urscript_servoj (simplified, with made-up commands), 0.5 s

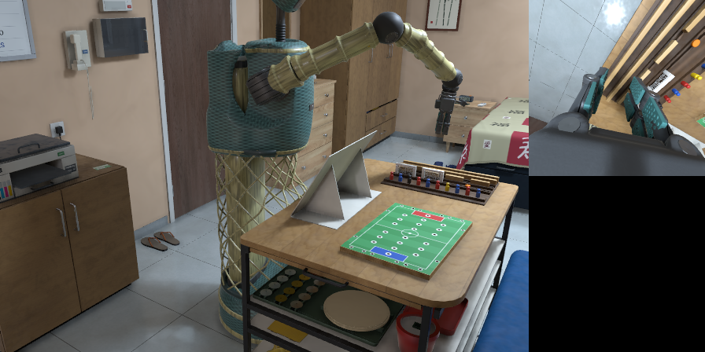R joints 120 -8 48 77 140 62 52, 748 228 212, -7 -1 -100, 10 -99 0, 39. Torso joints 725. Base. Camera 827 -1996 749, -37 86 -34, 92 39 -1
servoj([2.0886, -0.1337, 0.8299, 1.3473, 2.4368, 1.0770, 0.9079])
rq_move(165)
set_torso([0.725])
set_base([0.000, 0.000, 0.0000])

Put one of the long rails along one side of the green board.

servoj([1.9969, -0.1360, 0.7718, 1.2852, 2.3610, 0.9957, 1.2061])
rq_move(192)
set_torso([0.724])
set_base([0.000, 0.000, -0.0006])
